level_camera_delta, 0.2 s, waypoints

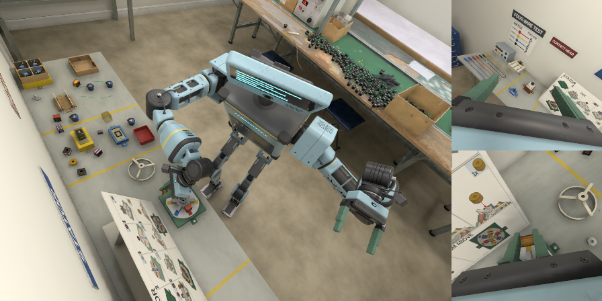R -36 869 393, -54 84 -11, -21 -1 98, 25. L 503 580 183, -43 32 -84, -90 -22 38, 110. Base. Camera 968, 19 79 58, 97 -23 0

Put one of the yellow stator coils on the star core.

R523509498500505500475 L500500500 B500500500
